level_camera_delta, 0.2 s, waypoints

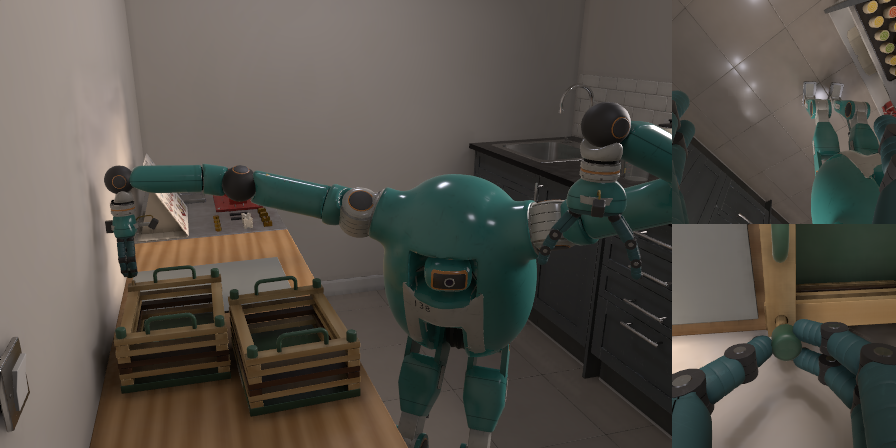R -546 575 1427, 1 100 -7, 25 -7 -97, 13, tips 0 -16 145, 12 14 146, -12 14 146. L 425 382 942, 0 100 0, -91 0 40, 126, tips 0 75 145, 12 -74 147, -12 -74 147. Base. Camera 1552, -1 31 95, 100 2 0

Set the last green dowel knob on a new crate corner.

R500502501501500500487t500507497i500494498m500495498 L500500500 B500500500
